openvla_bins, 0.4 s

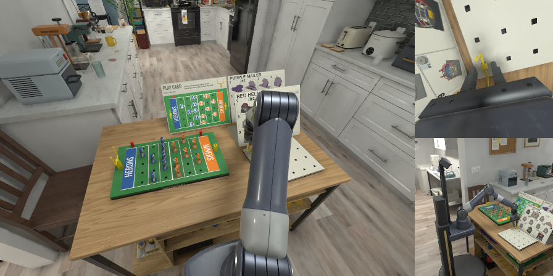R 244 43 917, 16 67 73, 32 66 -68, 34. Base. Head -14 44. Camera 726, 0 -72 -69

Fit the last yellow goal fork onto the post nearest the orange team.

128 140 140 128 128 128 79 128 128 128 128 128
